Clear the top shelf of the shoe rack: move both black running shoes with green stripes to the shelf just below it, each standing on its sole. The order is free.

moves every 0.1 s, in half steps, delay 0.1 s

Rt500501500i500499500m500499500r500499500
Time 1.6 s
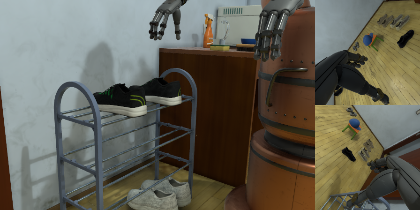C513 R502502468499600500439500421080t513490603i518589604m503590605r489590602e536385509 L546509386500600501562500579081t513510603i518411604m503411605r489410602e596397426

R499502502499504502500t500511501i500489501m500489500r500489500
R495506507499508504500t500512503i500494502m500496501r500494500
R492512512501516504500t500507501i500494501m500496500r500496500
R486516516499524508500t500503500i500497500m500496500r500496500
R484520522499528510500t500500499i500498499m500497499
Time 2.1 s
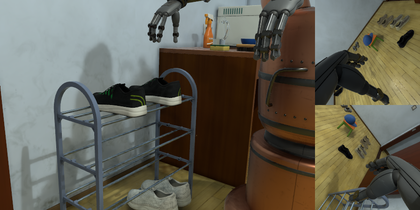C513 R501504470497600500432497427070t513500605i518581606m503584606r489583602e535386508 L546509386500600501562500579081t513510603i518411604m503411605r489410602e596397426

R482524526500530511500t500500499i500499499m500496500
R480524525500532513500t500511501i500495501m500497500
R481522523500532513500t501527499i500485501m500492500
R481522523499532510500t500499500i500500499m500499500
R481524523499534510500t500491499i500504499
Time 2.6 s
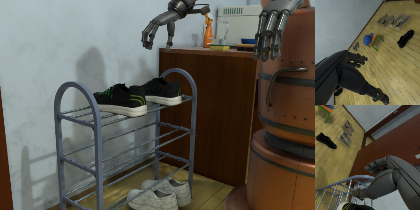C513 R495510476486599501415489449045t513515605i518571607m503576605r490579602e529392503 L546509386500600501562500579081t513510603i518411604m503411605r489410602e596397426

R481524523500532513500
R481524523500532513500
R481522523498532512500
R481522523498532512500
R483524524500532513500
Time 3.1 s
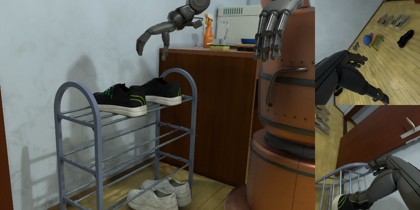C513 R490517482477597505405478478064t513501605i518578605m503578605r490579602e521401497 L546509386500600501562500579081t513510603i518411604m503411605r489410602e596397426

R483524524500532511500
R482524521500532511500
R482524521500532513500
R482522521498532512500
R479522522498532512500
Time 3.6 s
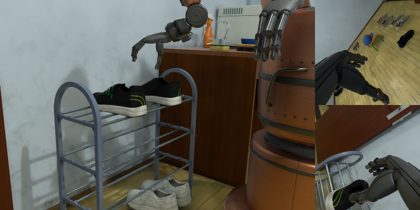C513 R484524489469594512406468508064t513501605i518578605m503578605r490579602e515413492 L546509386500600501562500579081t513510603i518411604m503411605r489410602e596397426

R479524522500532511500
R481524523500532511500
R482524521498532512500
R481524523498532512500
R482522521499530510500
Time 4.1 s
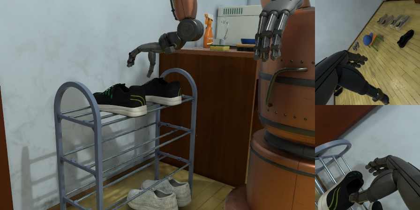C513 R479530495464591521416459536064t513501605i518578605m503578605r490579602e511423488 L546509386500600501562500579081t513510603i518411604m503411605r489410602e596397426

R482522519499528510500
R486518516501524509500
R489512513500518506500e494524504
R494506506499510504500
R497502503499504502500
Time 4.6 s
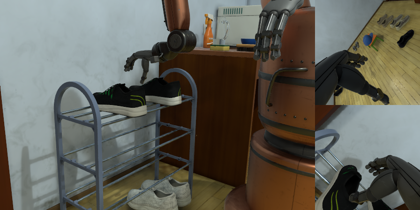C513 R475535500463589528429454553064t513501605i518578605m503578605r490579602e509432488 L546509386500600501562500579081t513510603i518411604m503411605r489410602e596397426

hold
hold
R514516497t500504500i500496500m500495500r500496500
R525538494
R523562495t500504500i500496500m500495500r500496500
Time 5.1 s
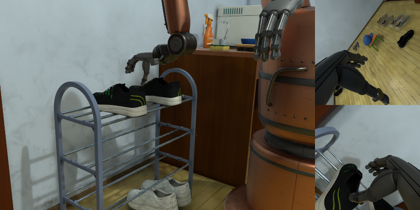C513 R476538500463588529430453554061t513502605i518576605m503576605r490577602e508434487 L546509386500600501562500579081t513510603i518411604m503411605r489410602e595397426

R515576499t500504500i500496500m500495500r500495500
R508570501t500504500i500496500m500495500r500495500
R502554501t500504500i500496500m500495500r500495500
R500530500t500504500i500495500m500495500r500495500
Rt500504500i500495500m500495500r500495500
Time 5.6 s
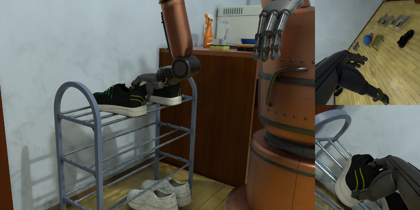C513 R479555499463588529430453554049t513508605i518570605m503568605r490570602e508451484 L546509386500600501562500579081t513510603i518411604m503411605r489410602e595397426

Rt500504500i500495500m500495500r500495500
Rt500504500i500495500m500495500r500495500
Rt500504500i500495500m500495500r500495500
Rt500504500i500495500m500495500r500495500
Rt500504500i500494500m500494500r500495500
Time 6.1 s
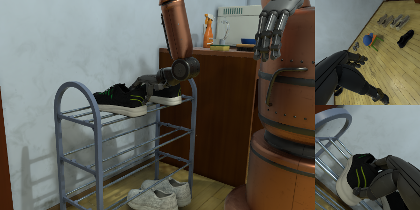C513 R479555499463588529430453554037t513513605i517565606m503561605r490562602e508453484 L546509386500600501562500579081t513510603i518411604m503411605r489410602e595397426

Rt500505500i500499500m500494500r500495500
Rt500505500m500494500r500495500
Rt500505500m500494500r500494500
Rt500505500m500494500r500495500
Rt500505500m500494500r500494500
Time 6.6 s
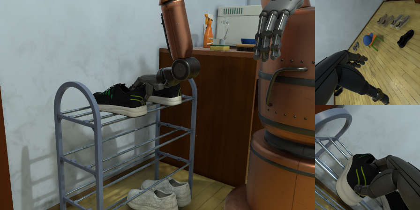C513 R479555499463588529430453554026t513520605i517565606m504552606r490554602e508453484 L546509386500600501562500579081t513510603i518411604m503411605r489410602e595397426

Rt500505500m500494500r500494500
Rt500505500m500494500r500494500
Rt500505500m500494500r500500499
Rt500504499i500497500m500499499r500499499
Rt501512496i500492499m500498498
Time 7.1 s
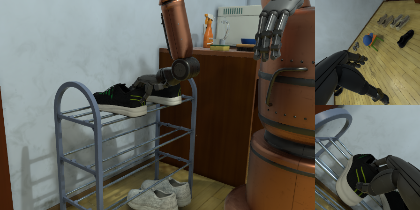C513 R479555499463588528430453554016t513525605i517565606m503543606r490550602e508452484 L546509386500600501562500579081t513510603i518411604m503411605r489410602e595397426

Rt502520492i500487497m500496496r500497499
Rt502522491i500486497r500496499
R499498502t501522491i500487497m500494497
R499488502
R500476500t501522491r500496499
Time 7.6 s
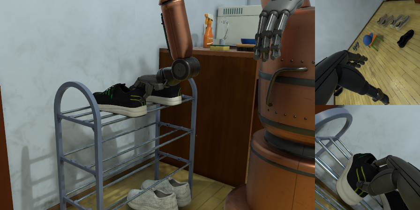C513 R479555499463589528430454555010t514528604i517559604m503542604r490549602e508452484 L546509386500600501562500579081t513510603i518411604m503411605r489410602e595397426

R500470500t501523491i501491499 L502498501
R500472500
R500480500503502503500
Re498498506
hold
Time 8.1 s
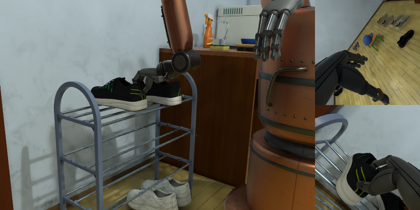C513 R479550499463588529431453555010t513528604i517559605m503542604r489549602e508447484 L546509386500600501562500579081t513510603i518411604m503411605r489410602e596397426

hold
R515498488
R532498475
R553498459
R568496448
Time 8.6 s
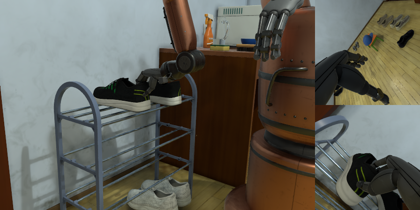C513 R484550496463588529431453555010t513528604i517559605m502542604r489549602e508448484 L546509386500600501562500579081t513510603i518411604m503411605r489410602e596397426

R578496437
R582498436500500500500
R585498435e518524449
R582498436e519528452
R583498434e527530444
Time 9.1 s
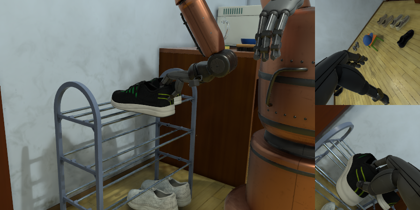C513 R505549478464589528430454555010t513528604i517559605m502542604r489549602e512452471 L546509386500600501562500579081t513510603i518411604m503411605r489410602e596397426

R583500434e541520421
R582510436e549520416
R577524440499500502500e559528417
R557552454e556550439
R534580472
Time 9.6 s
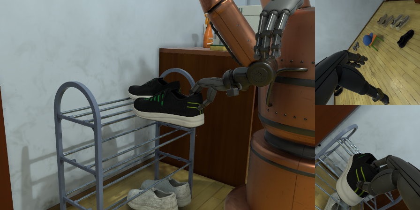C513 R527554461464589527430455556010t513528604i517559605m503542604r489549602e524460451 L546509386500600501562500579081t513510603i518411604m503411605r489410602e596397426

R517598487
R503602497t500523490m501494497
R487598508
R474592520
R456572535
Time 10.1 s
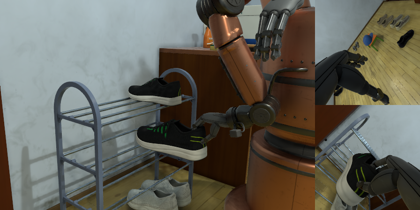C513 R528580460464589528431455556010t513528604i517559605m502541604r489549602e535481448 L546509386500600501562500579081t513510603i518411604m503411605r489410602e596397426

R440552549500500500500e484532545
R429528555e466514554
R426512558500500500500
R423502560
R423500560
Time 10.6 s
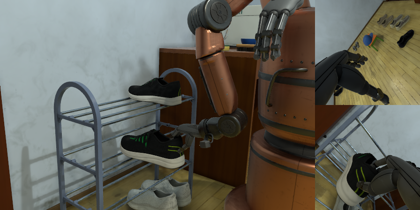C513 R512591472465590527430456556010t513528604i517559605m502541604r489549602e530489459 L546509386500600501562500579081t513510603i518411604m503411605r489410602e596397426

R423498560
R426498558500500500500
R425496560
R425498560
R428500557500500500500
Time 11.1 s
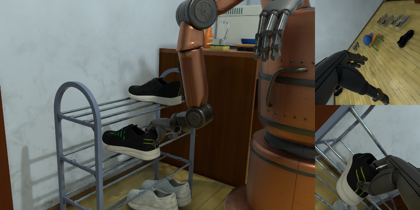C513 R489591491465590526430457556010t513528604i517559605m502541604r489549602e522486470 L546509386500600501562500579081t513510603i518411604m503411605r489410602e596397426

R436504549
R456512535499500497500
R478520520498498495500
R494514506497498497500
Rt500523490i500491498m502493496
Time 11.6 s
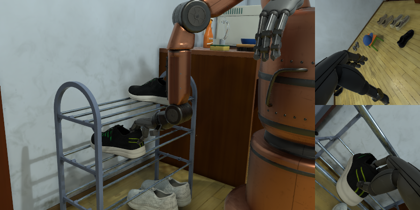C513 R477595500469592524428461557009t513528604i517559605m502541604r489549602e520488479 L546509386500600501562500579081t513510603i518411604m503411605r489410602e596397426

hold
R500498500
R500498500500500500500t499517493i500494499m501495497r500498499
Rt500506498i500498500m500498499r500499500
Rt500499500i500501500m500501500r500501500
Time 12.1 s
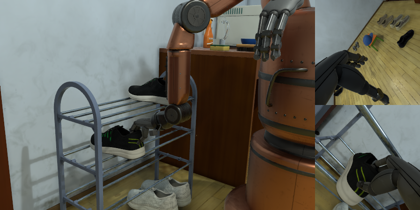C513 R477595500469592523428462557010t513528604i516558605m504542604r489548602e520488480 L546509386500600501562500579081t513510603i518411604m503411605r489410602e596397426

R500496500t500497500i500503500m499503500r500504500
Rt500496500i500505500m499505500r500505500
R503494499504500506500t499483500i501518501m498527501r500516500
R503494499509500510500t499474500i501526500m499530501r500524500
R503494499510500512500t500480499i501520499m500523500r500518501
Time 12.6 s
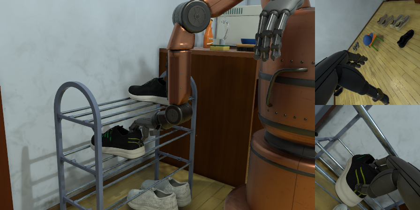C513 R477594500467591525429458556034t513517605i516571606m502556606r489559602e520488479 L546509386500600501562500579081t513510603i518411604m503411605r489410602e596397426

R504492499514500515500t500490499i501505499m501513499r500513500
R504490499515498518500i501493500
R505490498514498520500i500491500
R508488496516498521500i500494500
R515484493517498519500i500497500
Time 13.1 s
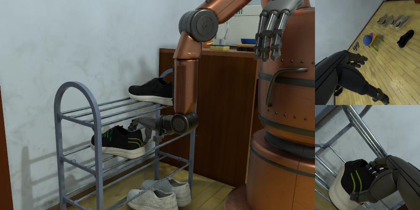C513 R477592500453581536436441550061t513503604i518577605m503576605r489576602e525494477 L546509386500600501562500579081t513510603i518411604m503411605r489410602e596397426

R537470475
R559456455501500503500
R569448450498500499500
R571444462497502497500
R567434490498502495500e473438480
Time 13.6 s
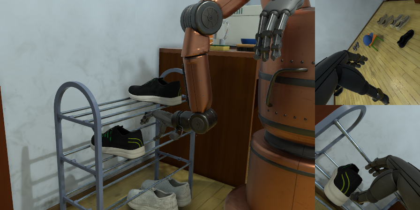C513 R491581491448576539440435546060t513503604i518576605m503576605r489576602e526490468 L546509386500600501562500579081t513510603i518411604m503411605r489410602e596397426

R558428521496502494500
R550426544494502494500
R545424552496502494500
R544424554496502492500
R544426554496502494500
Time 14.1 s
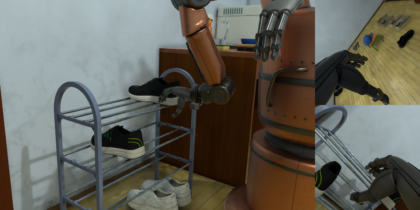C513 R505564498453580536437440549060t513503604i518576605m503576605r489576602e518472466 L546509386500600501562500579081t513510603i518411604m503411605r489410602e596397426

R546426557496502494500
R545426559496502494500
R538430565496502492500e479458535
R529440574496502492500e477464545
R516458586496502494500e481480553
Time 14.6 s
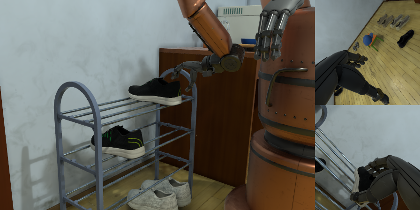C513 R517542516459585533433448553060t513503604i518576605m503576605r489576602e512459472 L546509386500600501562500579081t513510603i518411604m503411605r489410602e596397426

R502474594495500496500
R492488595497500497500
R485498588497500497500
R486500569499500497500
R489500547499500497500
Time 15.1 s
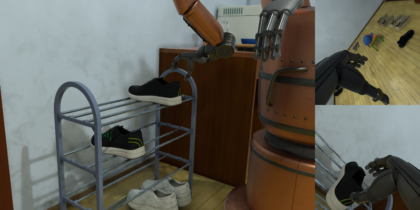C513 R516538540462588530431452555060t513503604i518576605m503576605r489576602e508456487 L546509386500600501562500579081t513510603i518411604m503411605r489410602e596397426

R496498524
hold
hold
R500500500
R500504500t500507500i500495500m500495500r500495500
R500518500
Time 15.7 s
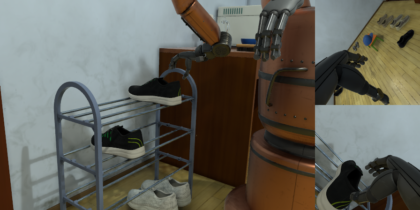C513 R515538544463588529431453555060t513503604i518576605m503576605r489576602e507456492 L546509386500600501562500579081t513510603i518411604m503411605r489410602e596397426

R499536502i500495500m500495500r500495500
R497556503t500506500i500495500m500495500r500495500
R497568503t500505500i500495500m500495500r500495500
R499562502500498500500i500495500m500495500r500495500
R500546500t500504500i500495500m500495500r500495500
